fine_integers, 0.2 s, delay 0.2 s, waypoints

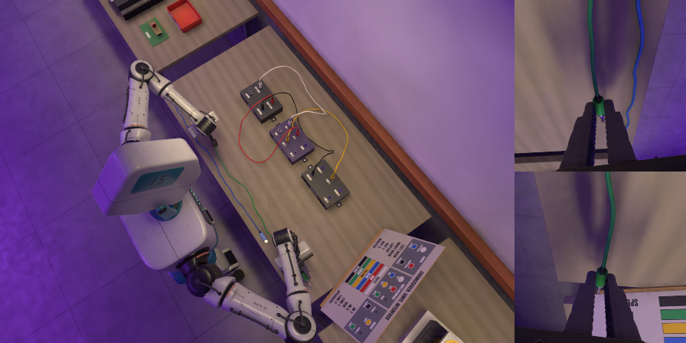R 330 -403 59, 2 -57 -82, 100 -2 4, 13. L 310 403 60, -1 57 -82, -99 -9 -5, 12. Base. Camera 237 -371 1459, 11 29 -95, 84 -53 -6
32965,-40339,5862,18928,18324,-5512,1251,31020,40289,5951,-19561,17650,5642,1228,0,0,0

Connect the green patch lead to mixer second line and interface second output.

35676,-37918,12670,21181,18075,-2942,0,33804,36727,12751,-22025,16557,2952,44,41,2,-1
